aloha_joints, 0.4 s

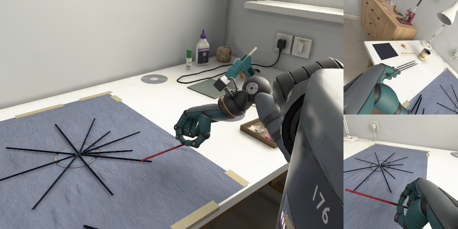R joints -26 17 74 121 67 -85 14, 247 -444 822, 39 40 -83, 72 -69 0, 0, tips 18 37 106, 20 52 108, 6 43 69, -10 41 61, -21 40 55. L joints 37 44 -32 130 -136 71 -73, 463 56 944, 22 -83 -51, -90 -38 23, 96, tips 15 12 123, 21 -106 124, 4 -106 125, -13 -107 122, -28 -104 102. Torso joints 635. Camera 205 197 1240, 10 -88 -46, -99 -12 1
[0.646, 0.775, -0.553, 2.263, -2.380, 1.234, -1.271, 1.00, 0.015, 0.012, 0.123, 0.021, -0.106, 0.124, 0.004, -0.106, 0.125, -0.013, -0.107, 0.122, -0.028, -0.104, 0.102, -0.448, 0.293, 1.297, 2.116, 1.174, -1.487, 0.236, 0.00, 0.018, 0.037, 0.106, 0.020, 0.052, 0.108, 0.006, 0.043, 0.069, -0.010, 0.041, 0.061, -0.021, 0.040, 0.055, 0.635]

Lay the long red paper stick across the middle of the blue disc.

[0.649, 0.775, -0.552, 2.265, -2.378, 1.238, -1.269, 1.00, 0.015, 0.012, 0.123, 0.021, -0.106, 0.124, 0.004, -0.106, 0.125, -0.013, -0.107, 0.122, -0.028, -0.104, 0.102, -0.216, 0.515, 1.063, 1.883, 1.098, -1.424, 0.347, 0.00, 0.018, 0.040, 0.105, 0.020, 0.049, 0.107, 0.006, 0.043, 0.069, -0.010, 0.041, 0.060, -0.021, 0.040, 0.056, 0.634]
